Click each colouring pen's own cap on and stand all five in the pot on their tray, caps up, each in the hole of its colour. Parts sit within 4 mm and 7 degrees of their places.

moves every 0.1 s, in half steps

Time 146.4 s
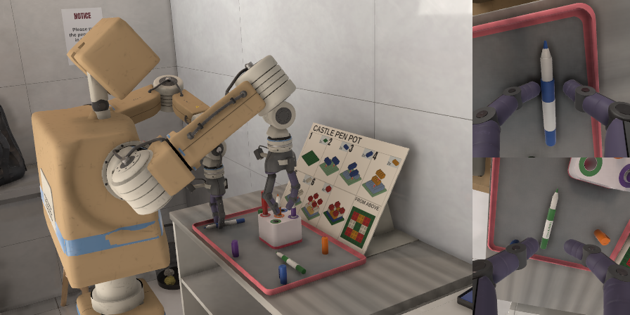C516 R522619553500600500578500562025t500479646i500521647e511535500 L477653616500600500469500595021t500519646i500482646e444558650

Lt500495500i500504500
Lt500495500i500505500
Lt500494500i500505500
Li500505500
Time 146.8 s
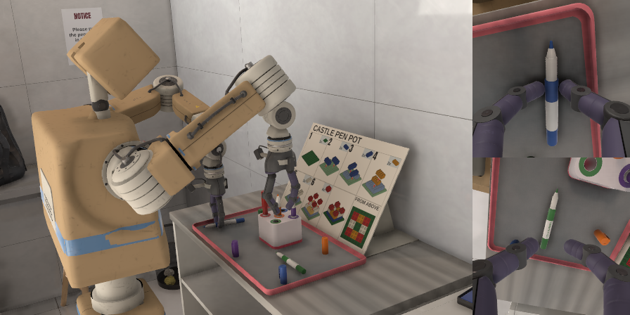C516 R522619553500600500578500562025t500479646i500521647e511535500 L477653616500600501469499595013t500516647i500486647e444558650

Lt500494499i500505500
Lt500493499i500505500
Lt500496499i500503499
Lt500493497i500507497
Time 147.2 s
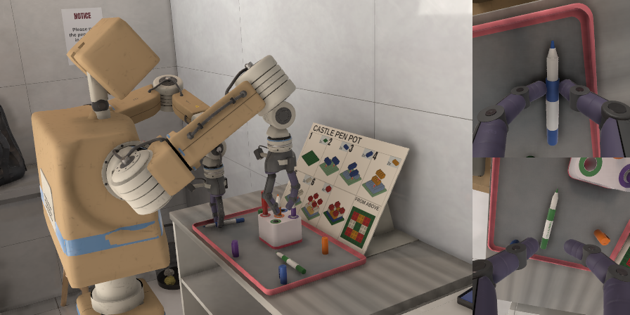C516 R522619553500600500578500562025t500479646i500521647e511535500 L477652616500600501469499595011t500516647i500488647e444557650

Lt500489495i500512494
hold
Lt500489496
hold
hold
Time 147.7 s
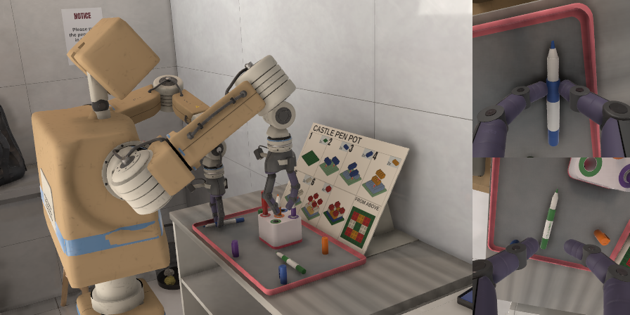C516 R522619553500600500578500562025t500479646i500521647e511535500 L477653616500600501469499595009t500515646i500490646e444558650

L501482494
L504460493496498498500e489472504
L515440492485482495500
L529430487472466493500
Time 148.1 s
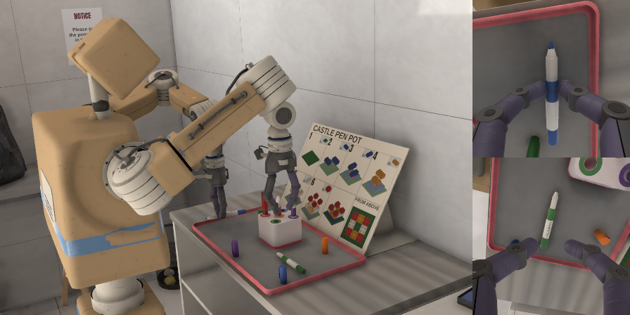C516 R522619553500600500578500562025t500479646i500521647e511535500 L480644615503600493461508592008t500513646i500488646e441553651

L539434484466458492500
L545442482461452492500
L545446480458450495500
L546450478457452497500
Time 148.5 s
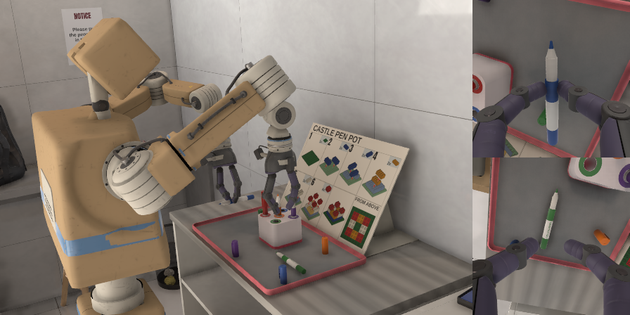C516 R522619553500600500578500562025t500479646i500521647e511535500 L490631610514594468433533566008t500513646i500488646e433554658

L548454479455452500500i500513495
L545458480454454504500
L545462480451458505500
L546464478449460508500
